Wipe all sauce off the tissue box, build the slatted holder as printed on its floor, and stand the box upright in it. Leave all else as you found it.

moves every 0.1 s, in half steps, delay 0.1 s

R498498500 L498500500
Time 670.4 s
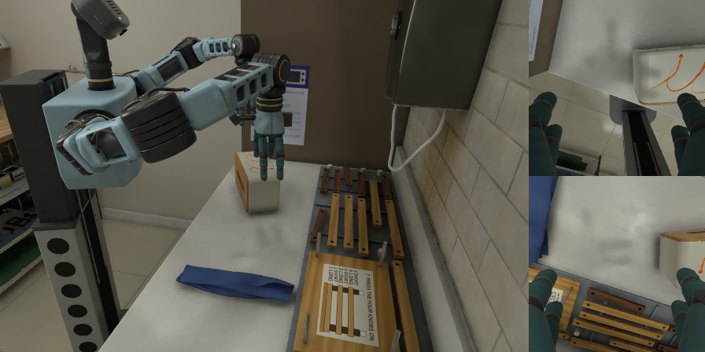C526 R504589444500600500485500599112t519434631i519566631m481566631r481434631e459547383 L487587533500600500515500401112t519566631i519434631m481434631r481566631e433546586

E490498
E465493
E435487
E414483
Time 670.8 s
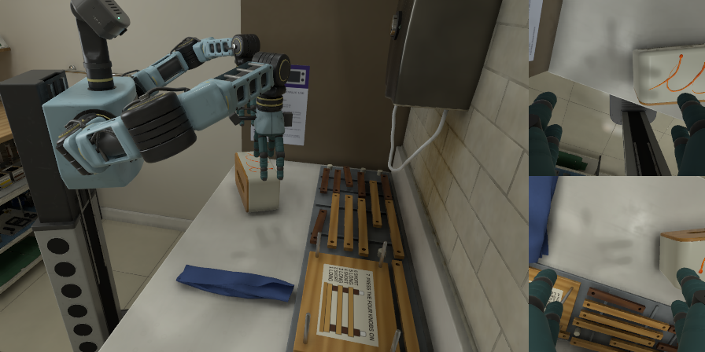C526 R504589444500600500485500599112t519434631i519566631m481566631r481434631e459547383 L487587533500600500515500401112t519566631i519434631m481434631r481566631e433546586

E413483
E434487
L496498500
hold
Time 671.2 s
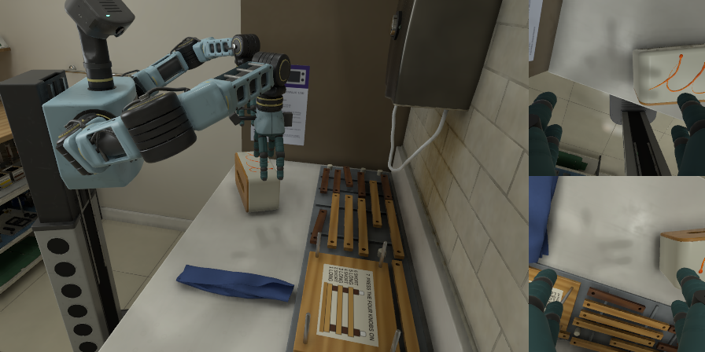C526 R504589444500600500485500599112t519434631i519566631m481566631r481434631e459547383 L487587532500600500515500401112t519566631i519434631m481434631r481566631e433546586

hold
hold
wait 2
R495502497t500501500i500499500m500499500r500501500 L494500502500498500500
R492512484500504500500t500503501i500495502m500495502r500505502 L478500512500492500500
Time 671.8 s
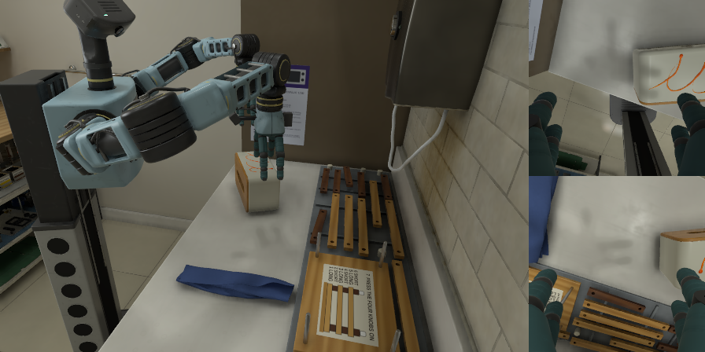C526 R504589444500600500485500599112t519434631i519566631m481566631r481434631e459547383 L487587533500600500515500401112t519566631i519434631m481434631r481566631e433546586

R485524467500508500500t500510503i500485504m500485504r500515504 L457500526500482500500
R480534447500512500500t500505501i500493502m500493502r500507502 L429500543500472500500
R475542436500514500500t500515503i500476504m500476504r500524504 L407500557500462500500
R473546428500516500500t500499498i500503497m500503497r500497497 L391500567500454500500
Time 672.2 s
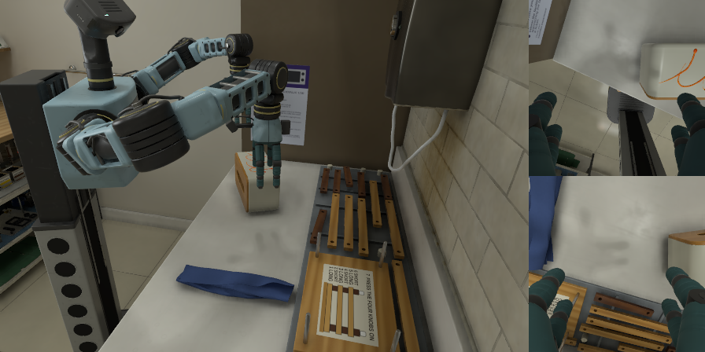C526 R502593438500600500490500599098t519442633i519556634m481556634r481444634e457549379 L480587537500600500525500403112t519566631i519434631m481434631r481566631e429546590

R473548427500516500500t500498497 L386500571500452500500
R475550426500516500500t500496497i500509496m500509496r500491496 L390502570501454502500
R475550426498516501500t500502499i500502498m500502498r500498498 L399502563501458502500
R475550426498516501500t500504500i500498499m500498499r500502499 L420500550501466502500
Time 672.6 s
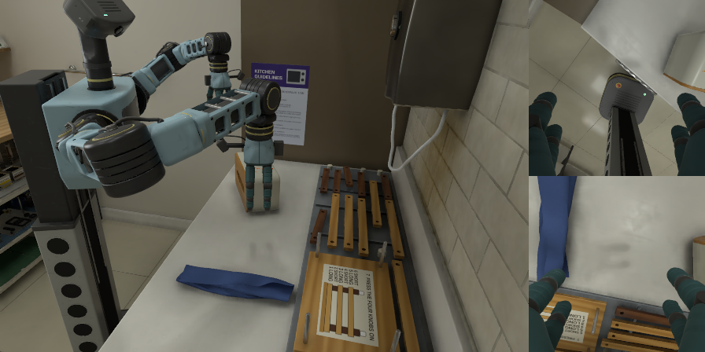C526 R499601426500600501498499600098t519443631i519557632m481557632r481443632e450555369 L462587548501600499549499413112t519566631i519434631m481434631r481566631e413552601

R475550426498516501500t500505500i500497499m500497499r500503499 L443500533501476502500
R475550426500516500500t500504500i500496500m500496500r500504500 L466500519501486504500
R475550426500518500500t500505500i500495500m500495500r500505500
R475550426500518500500t500504500i500495500m500495500r500505500
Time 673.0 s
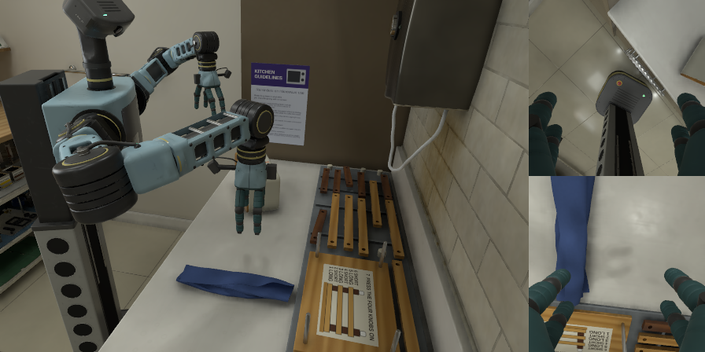C526 R495609414500600500507500600089t519448631i519553631m481553631r481447631e441562362 L454587554501600499560499420112t519566631i519434631m481434631r481566631e402557605

R475550426498516501500t500505500i500495500m500495500r500505500
R475548428498516501500i500495500m500495500r500505500
R474546432498514501500t500507501i500489501m500489501r500511501
R479536443498512501500t500519499i500472498m500472498r500528498
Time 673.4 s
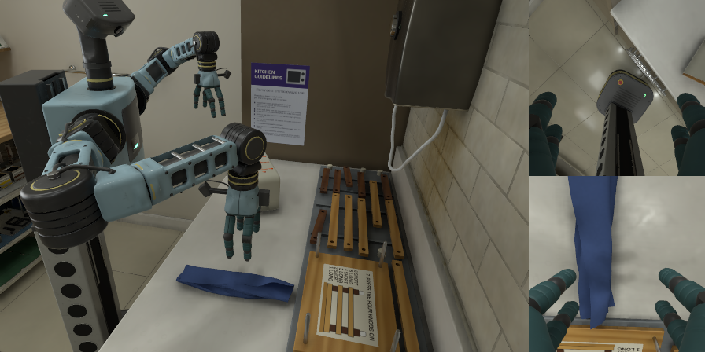C526 R491617402500600500517500599077t519454631i519547631m481547631r481453631e431569357 L453588554500600500560500420112t519566631i519434631m481434631r481566631e402558605

R483526459500510500500t500505500i500493500m500493500r500507500
R490514478t500495499i500507499m500507499r500493499
R495506489t500490500
R497502497i500509500m500509500r500491500
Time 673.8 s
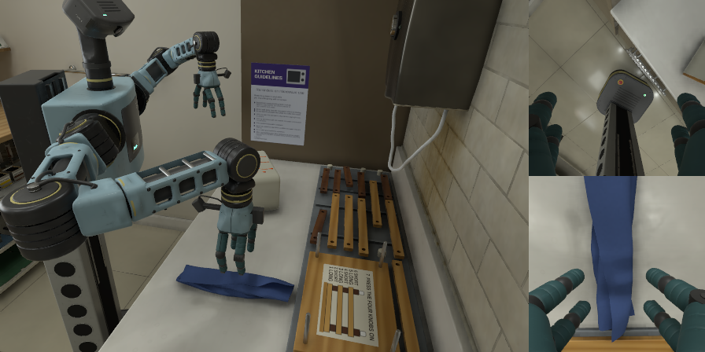C526 R489622396500600501522499598064t519459631i519539631m481539631r481461631e425572355 L453587554500600500560500420112t519566631i519434631m481434631r481566631e402557605

hold
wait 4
R496498501 L494498502
hold
hold
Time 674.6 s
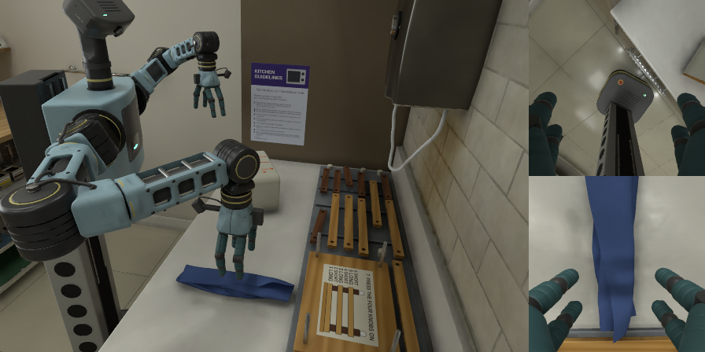C526 R489622396500600500522500598073t519456631i519545631m481545631r481455631e424573355 L453587554500600500560500420112t519566631i519434631m481434631r481566631e402557605

R498498501
hold
hold
R496516499498500499500
R495536497498502499500
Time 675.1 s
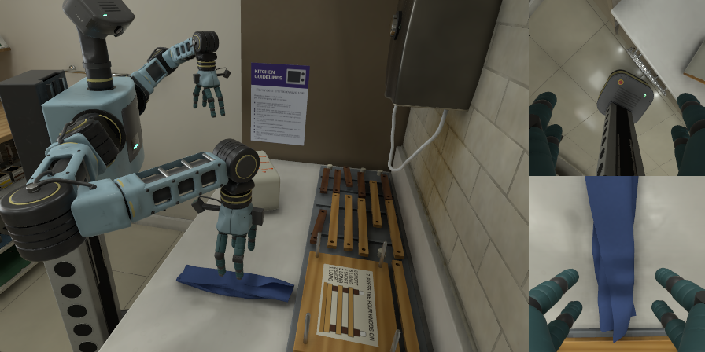C526 R489622396500600500522500598073t519456631i519545631m481545631r481455631e424573355 L453587554500600500560500420112t519566631i519434631m481434631r481566631e402558605

R495548497
R495550497
R496550499
R498548499
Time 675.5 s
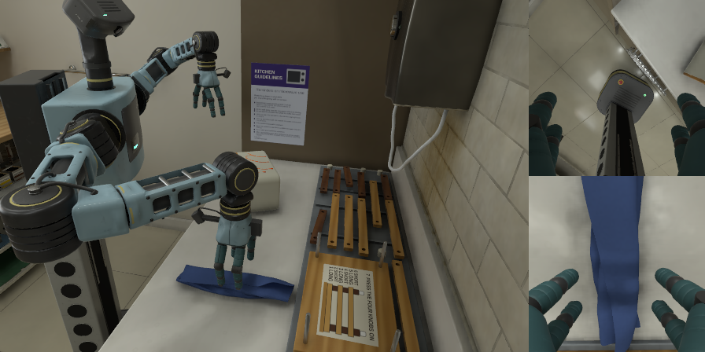C526 R488629395500600499523500597073t519456631i519545631m481545631r481455631e423573355 L453587554500600500560500420112t519566631i519434631m481434631r481566631e402558605

R498546501
R498540501
R498526501
hold
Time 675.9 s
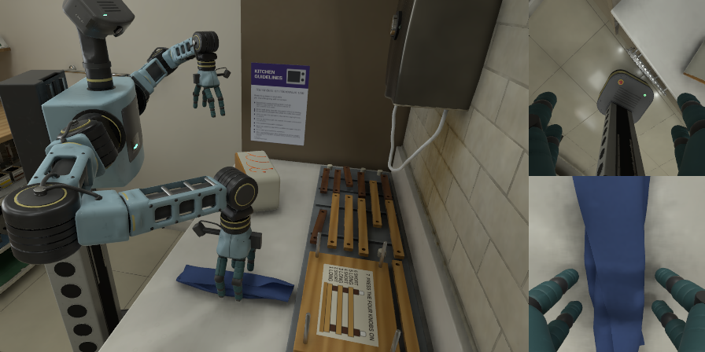C526 R488636395500600499523501597073t519456631i519545631m481545631r481455631e424574355 L453587554500600500560500420112t519566631i519434631m481434631r481566631e402558605

hold
Rt500505500i500496500m500496500r500504500
hold
R498500501t500505500i500496500m500496500r500504500
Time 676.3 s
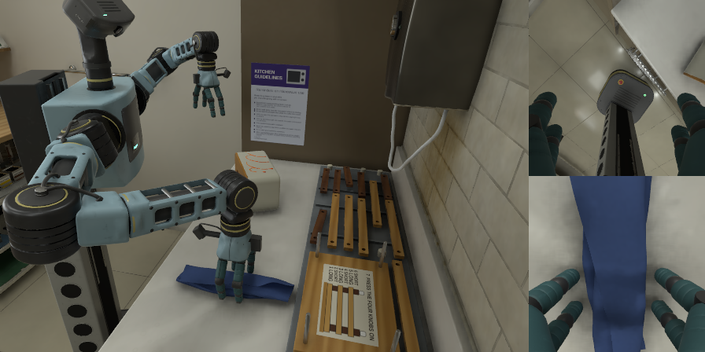C526 R488637395500600499523500597069t519458631i519543631m481543631r481457631e424574355 L453587554500600500560500420112t519566631i519434631m481434631r481566631e402558605

Rt500505500i500496500m500496500r500504500
Rt500505500i500495500m500495500r500505500
Rt500505500
Rt500505500i500495500m500495500r500505500
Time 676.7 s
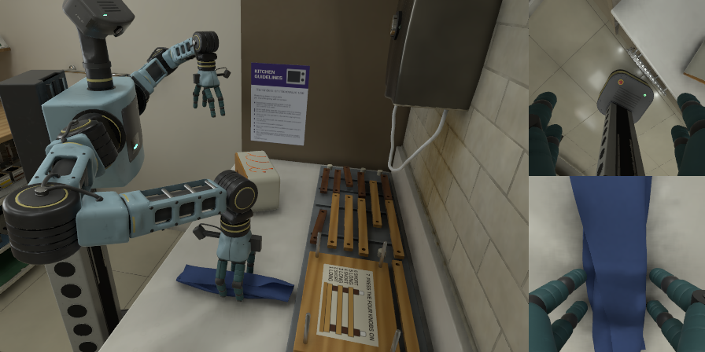C526 R488638395500600499523500597058t519464631i519538631m481538631r481462631e424574355 L453587554500600500560500420112t519566631i519434631m481434631r481566631e402558605

Rt500505500i500495500m500495500r500505500
Rt500505500i500495500m500495500r500505500
Rt500505500i500495500m500495500r500505500
Rt500505500i500495500m500495500r500505500
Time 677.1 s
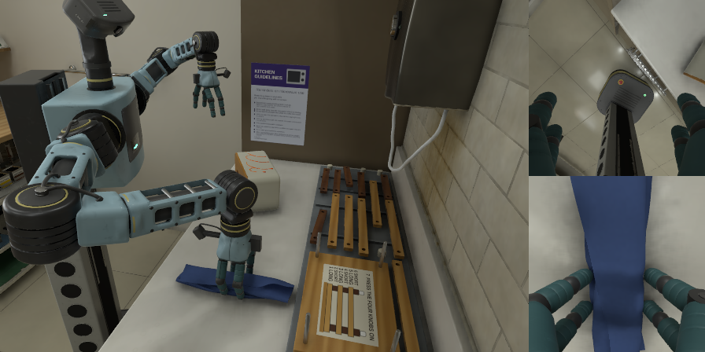C526 R488638395500600499523500597047t519470631i519533631m481533631r481467631e424574355 L453587554500600500560500420112t519566631i519434631m481434631r481566631e402558605

Rt500505500i500495500m500495500r500505500
Rt500505500i500495500m500495500r500505500
Rt500505500i500494500m500494500r500506500
Rt500505500i500494500m500494500r500506500
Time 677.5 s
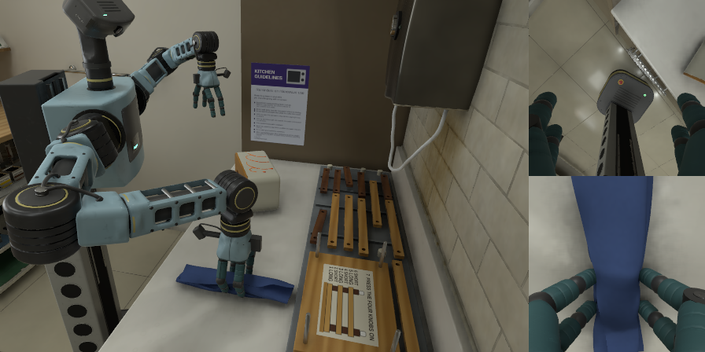C526 R488638395500600499523500597035t519476631i519528631m481528631r481472631e424574355 L453587554500600500560500420112t519566631i519434631m481434631r481566631e402558605

Rt500505500i500494500m500494500r500506500
Rt500506500i500494500m500494500r500506500
Rt500506500i500494500m500494500r500506500
Rt500506500i500494500m500494500r500506500
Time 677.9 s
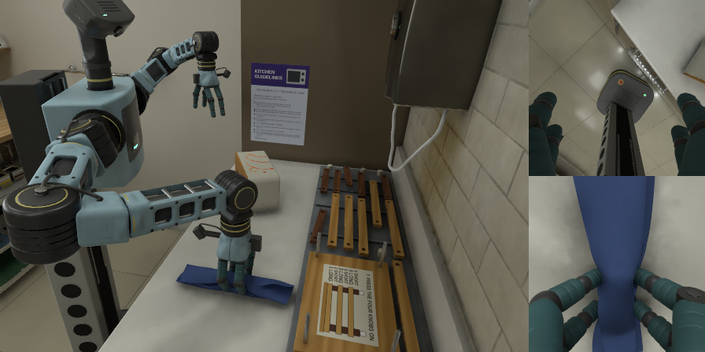C526 R488638395500600499523500597022t519483631i519521632m481521632r481479631e424574355 L453587554500600500560500420112t519566631i519434631m481434631r481566631e402558605

Rt500506500i500494500m500494500r500506500
Rt500506500i500494500m500494500r500506500
Rt500506500i500494500m500494500r500506500
Rt500506500i500494500m500494500r500506500
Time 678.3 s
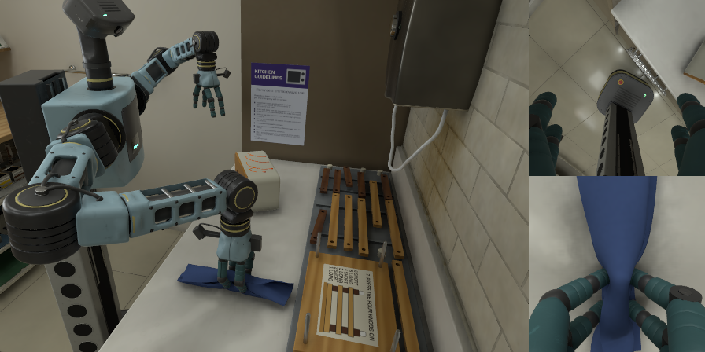C526 R488637395500600499523500597009t519490631i519515632m481514632r481486632e424574355 L453587554500600500560500420112t519566631i519434631m481434631r481566631e402558605

Rt500506499i500494499m500494499r500506499
Rt500506499i500493499m500493499r500507499
Rt500506499i500493499m500493499r500507499
Rt500501499i500497499r500506499
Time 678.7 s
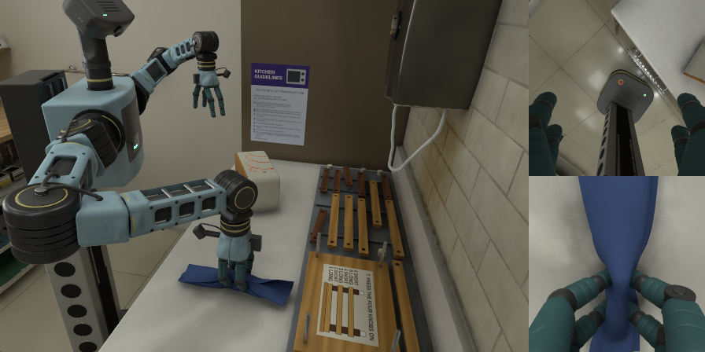C526 R488637395500600499523500597002t519494632i519512632m481510632r481490632e424574355 L453587554500600500560500420112t519566631i519434631m481434631r481566631e402558605

Rt500501499m500493499r500507499
Rt500506498i500491497m500493497r500508497
Rt500515493i500479490m500481490r500520490
Rt500521488i500469482m500471481r500530481
Rt500523486i500465478m500468478r500533478
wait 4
R498476509
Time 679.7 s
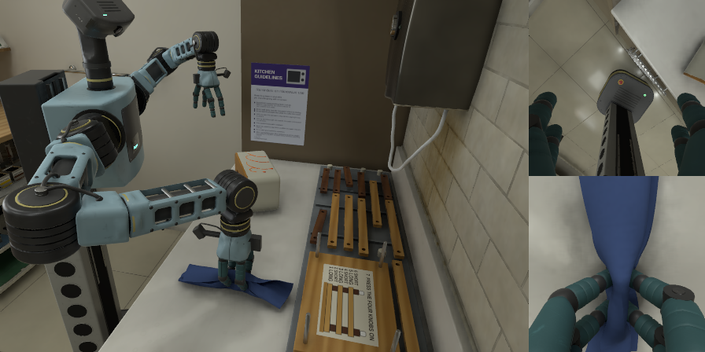C526 R488637395501600499523500597000t519494632i519511632m481508632r481491632e424574355 L453587554500600500560500420112t519566631i519434631m481434631r481566631e402558605

R500450516
R501420529
R502402539
R505394550
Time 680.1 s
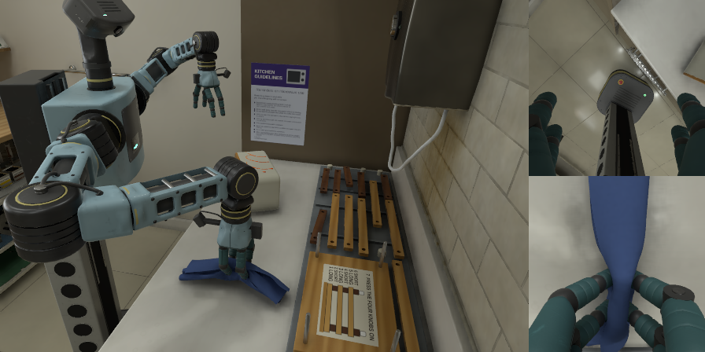C526 R489629398501600499523500597000t519494632i519511632m481508632r481491632e425573355 L453587554500600500560500420112t519566631i519434631m481434631r481566631e402558605

R507396560
R512404571501496502500e562454525
R516412585501492502500e573442535
R522422600500482500500e580432545
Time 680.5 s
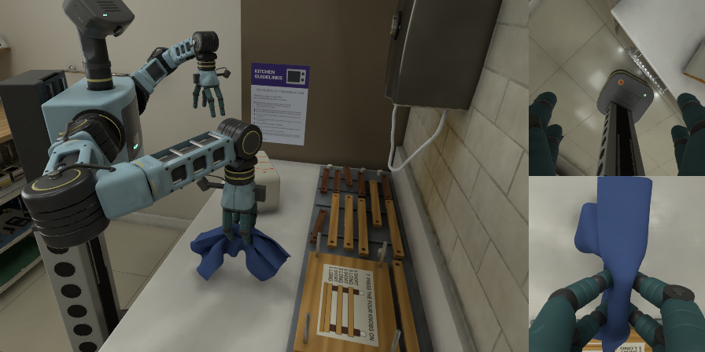C526 R490613408500600499522500598000t519494632i519511632m481508632r481491632e432569357 L453587554500600500560500420112t519566631i519434631m481434631r481566631e402558605

R525430613500474500500
R530442624500470500500
R532450632502470501500
R533458636502472499500
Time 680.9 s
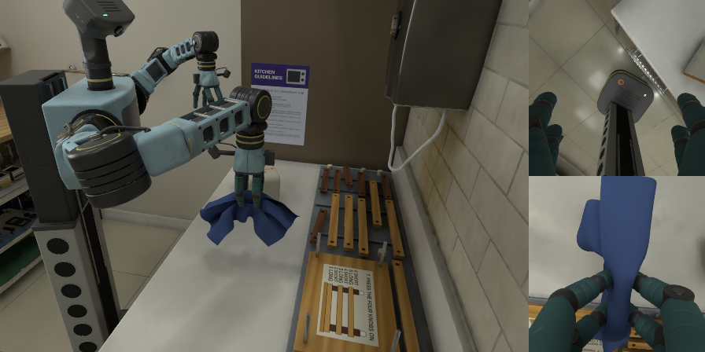C526 R495602426500600499509501600000t519494632i519511632m481508632r481491632e445558366 L453587554500600500560500420112t519566631i519434631m481434631r481566631e402558605

R534462638502472499500
R532464640502472499500
R530464641502470499500
R526470642504470499500e558468621
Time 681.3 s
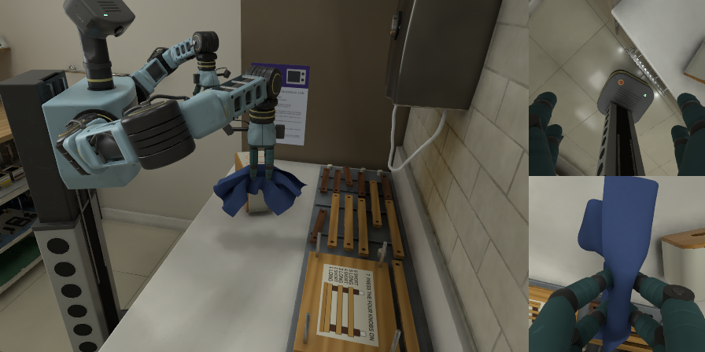C526 R501596448499600499493501600000t519495632i519511632m481508632r481491632e459550381 L453587554500600500560500420112t519566631i519434631m481434631r481566631e402558605

R521476643504470499500
R511484644504476499500
R500492645
R490502645
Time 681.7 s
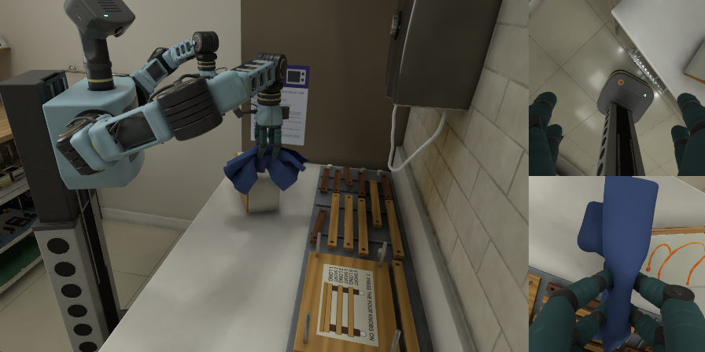C526 R504592471499600499479501598000t519495632i519511632m481508632r481491632e468545401 L453587554500600500560500420112t519566631i519434631m481434631r481566631e402558605

R482512645
R475520643
R470524638
R468526630
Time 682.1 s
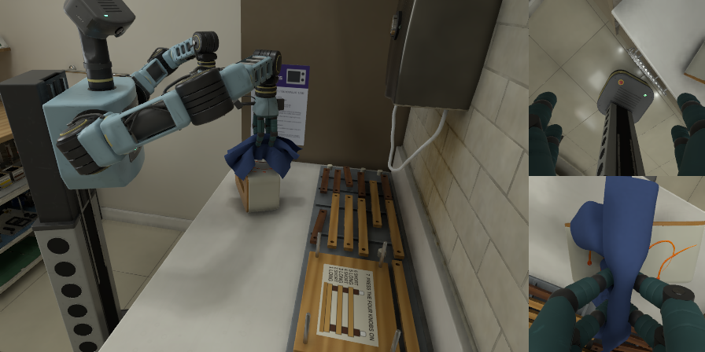C526 R502594494499600499477501597000t519495632i519511632m481508632r481491632e471544422 L453587554500600500560500420112t519566631i519434631m481434631r481566631e402558605

R469524620
R475520595
R481514569
R489508538
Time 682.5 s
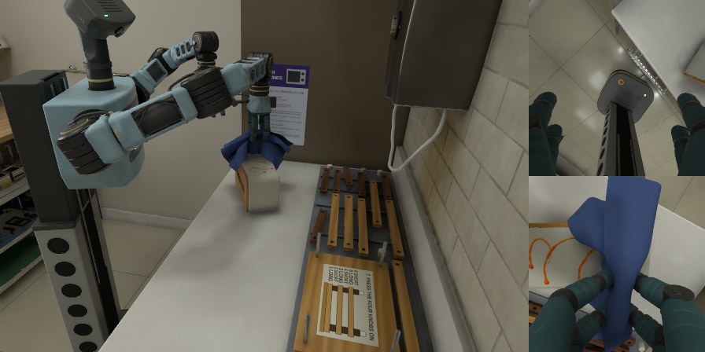C526 R497597513499600499477501597000t519495632i519511632m481508632r481491632e470547440 L453587554500600500560500420112t519566631i519434631m481434631r481566631e402558605

hold
hold
R498500501
hold
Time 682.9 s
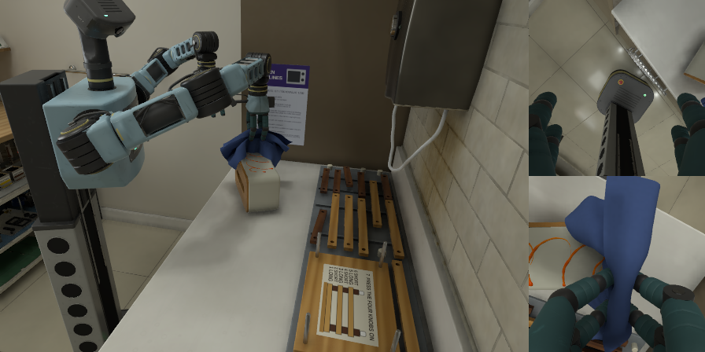C526 R496598516500600500477500597000t519495632i519511632m481508632r481491632e469548445 L453587554500600500560500420112t519566631i519434631m481434631r481566631e402558605

hold
hold
hold
R498498494
R498498492
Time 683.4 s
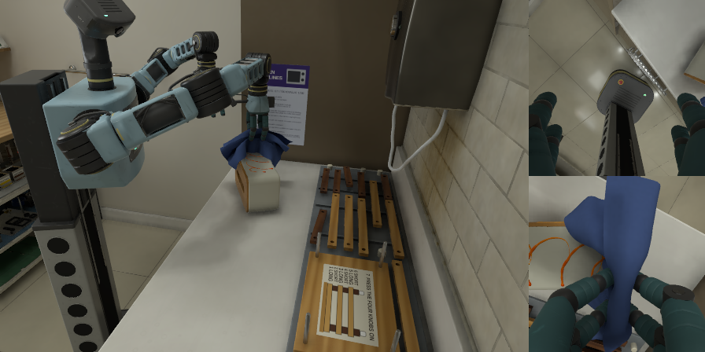C526 R496598517500600500477500597000t519495632i519511632m481508632r481491632e469548445 L453587554500600500560500420112t519566631i519434631m481434631r481566631e402558605

hold
hold
hold
hold
R497518497
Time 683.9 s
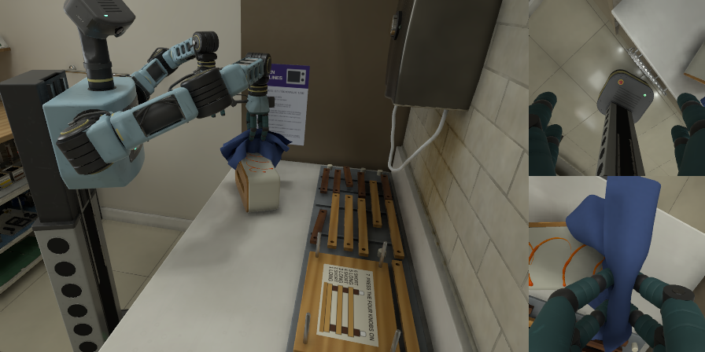C526 R496598516500600500477500597000t519495632i519511632m481508632r481491632e469548444 L453587554500600500560500420112t519566631i519434631m481434631r481566631e402558605

R499538496
R499550496
R499548496
R497542497
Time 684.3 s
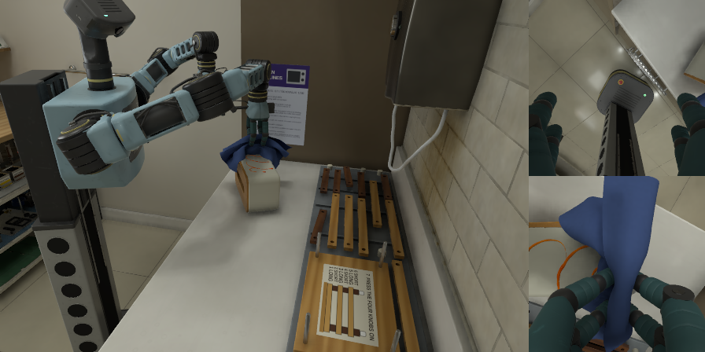C526 R497604516500600500477500597000t519495632i519511632m481508632r481491632e470550444 L453587554500600500560500420112t519566631i519434631m481434631r481566631e402558605

R498534492
R504522468499500498500
R513510437
R520506404
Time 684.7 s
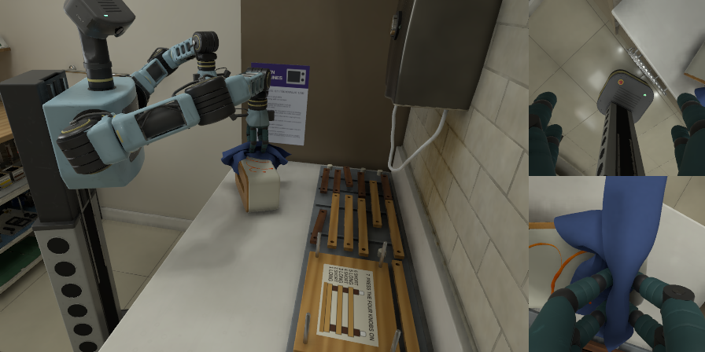C526 R497609514500600500477500597000t519495632i519511632m481508632r481492632e471552442 L453587554500600500560500420112t519566631i519434631m481434631r481566631e402558605

R527504381
R530504368
R529504366
R528504375
